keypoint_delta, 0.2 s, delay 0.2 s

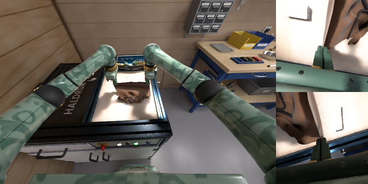R 61 413 445, -1 100 9, 3 -9 100, 2. L -149 419 448, 0 100 9, -3 9 -100, 2. Base. Head 0 49. Camera 1389, 0 75 66, 100 0 0

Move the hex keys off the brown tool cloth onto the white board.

R501520516501501492502501501 L498518516500501492500501501 B500500500 E500500
